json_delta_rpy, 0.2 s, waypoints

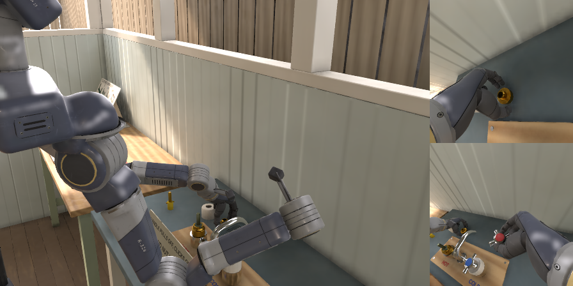R 481 -347 220, 8 71 -70, 99 -11 0, 12, tips 15 27 124, 15 64 125, 6 45 62, -10 43 55, -22 42 51. L 608 -25 22, 0 0 -100, -99 -14 0, 54, tips 15 -12 124, 24 -81 125, 6 -81 125, -10 -40 66, -22 -40 59. Base. Camera -198 -841 740, 64 69 -35, 73 -68 0

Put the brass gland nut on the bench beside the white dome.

{"right": {"position": {"x": 0.1, "y": 0.0, "z": 0.2}, "grip": 0.00, "thumb": {"thumb_x": 5.5, "thumb_y": 38.1, "thumb_z": -17.1}, "index": {"index_x": 8.0, "index_y": -38.0, "index_z": -20.9}, "middle": {"middle_x": 0.0, "middle_y": 0.0, "middle_z": 0.1}, "ring": {"ring_x": -0.3, "ring_y": -0.5, "ring_z": -0.4}, "little": {"little_x": 0.5, "little_y": 0.0, "little_z": 0.3}}, "left": {"position": {"x": 0.4, "y": 0.0, "z": 29.4}, "rotation": {"roll": -0.1, "pitch": 0.0, "yaw": 0.0}, "thumb": {"thumb_x": 0.1, "thumb_y": -0.1, "thumb_z": 0.0}, "index": {"index_x": 0.0, "index_y": -0.5, "index_z": 0.0}, "middle": {"middle_x": -0.1, "middle_y": -0.7, "middle_z": -0.1}, "ring": {"ring_x": -0.1, "ring_y": -0.1, "ring_z": 0.2}, "little": {"little_x": 1.0, "little_y": 1.0, "little_z": 1.0}}, "base": {"forward": 0.1, "left": 0.0, "turn_left": 0.0}}
